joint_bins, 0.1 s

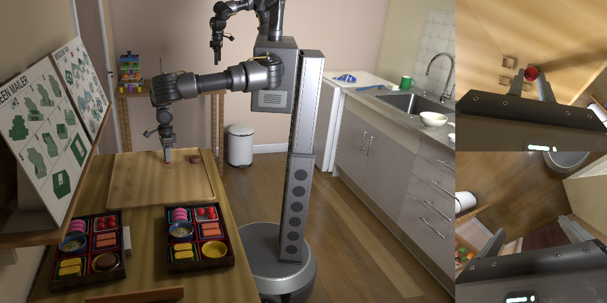R joints -8 127 11 122 -69 30 135, 365 -483 348, 0 0 -100, 0 100 0, 110. L joints 86 25 -111 98 -67 -7 6, 499 196 38, 0 0 -100, 41 -91 0, 28. Torso joints 819. Base. Camera 79 1567 753, 9 -90 -43, -99 -11 2

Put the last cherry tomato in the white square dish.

128 128 128 128 128 128 128 255 133 134 130 137 124 130 132 61 128 128 128 128
